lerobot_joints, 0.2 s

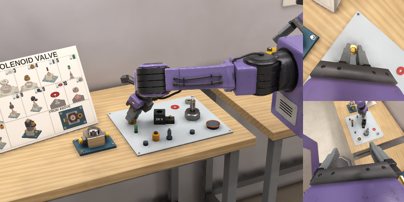R joints 133 51 77 144 97 42 -1, 304 28 1173, 19 72 -67, 98 -13 14, 94. L joints 88 76 68 98 40 62 54, 541 485 873, 40 25 -88, 54 -84 0, 21. Torso joints 792. Base. Camera -1035 912 1782, 85 -27 -46, -31 -95 -2
{"right_j1.pos": 132.7, "right_j2.pos": 51.0, "right_j3.pos": 77.4, "right_j4.pos": 143.6, "right_j5.pos": 96.8, "right_j6.pos": 41.9, "right_j7.pos": -0.8, "right_grip.pos": 100, "left_j1.pos": 87.6, "left_j2.pos": 76.4, "left_j3.pos": 68.3, "left_j4.pos": 97.9, "left_j5.pos": 40.0, "left_j6.pos": 61.9, "left_j7.pos": 53.6, "left_grip.pos": 22, "t1.pos": 792.5, "forward.pos": 0.0, "left.pos": 0.0, "turn_left.pos": 0.0}

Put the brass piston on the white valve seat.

{"right_j1.pos": 132.7, "right_j2.pos": 51.0, "right_j3.pos": 77.4, "right_j4.pos": 143.7, "right_j5.pos": 96.8, "right_j6.pos": 41.9, "right_j7.pos": -0.8, "right_grip.pos": 100, "left_j1.pos": 89.2, "left_j2.pos": 77.5, "left_j3.pos": 68.7, "left_j4.pos": 99.3, "left_j5.pos": 40.2, "left_j6.pos": 63.9, "left_j7.pos": 51.9, "left_grip.pos": 17, "t1.pos": 792.5, "forward.pos": 0.1, "left.pos": 0.0, "turn_left.pos": 0.0}
